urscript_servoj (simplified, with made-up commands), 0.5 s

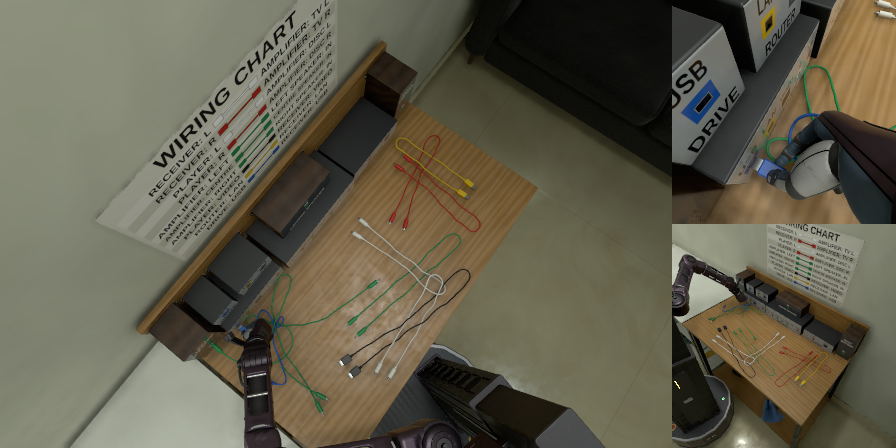R joints 106 25 120 97 86 28 -122, 284 -613 44, 52 -32 -79, -85 -26 -45, 0, tips 14 32 104, 13 51 105, 6 37 52, -8 36 47, -19 35 42. Torso joints 568. Base. Camera 81 -462 1240, -15 -19 -97, -79 62 0
servoj([1.8459, 0.4300, 2.0932, 1.6952, 1.5074, 0.4917, -2.1378])
rq_move(255)
set_thumb([0.014, 0.032, 0.104])
set_index([0.013, 0.051, 0.105])
set_middle([0.006, 0.037, 0.052])
set_ring([-0.008, 0.036, 0.047])
set_little([-0.019, 0.035, 0.042])
set_torso([0.568])
set_base([0.000, 0.000, 0.0000])

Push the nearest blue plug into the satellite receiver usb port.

servoj([1.8544, 0.4349, 2.0979, 1.6984, 1.5275, 0.4828, -2.1678])
set_thumb([0.016, 0.040, 0.101])
set_index([0.014, 0.045, 0.104])
set_middle([0.006, 0.037, 0.053])
set_ring([-0.009, 0.036, 0.047])
set_little([-0.018, 0.035, 0.043])
set_base([0.000, 0.000, 0.0001])
